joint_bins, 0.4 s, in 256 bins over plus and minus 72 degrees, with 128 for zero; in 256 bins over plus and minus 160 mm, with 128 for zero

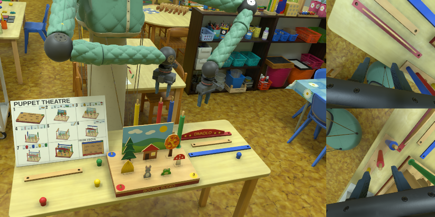R joints 71 15 -99 110 -113 84 -37, 549 155 261, 0 0 -100, 70 71 0, 50. L joints 77 69 -114 117 66 -61 -104, 568 402 183, 0 0 -100, 35 -94 0, 50. Torso joints 910. Camera 1790 -392 1006, -77 35 -53, 35 93 11

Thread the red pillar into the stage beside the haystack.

127 128 127 127 127 127 128 116 128 128 128 128 128 128 128 116 128
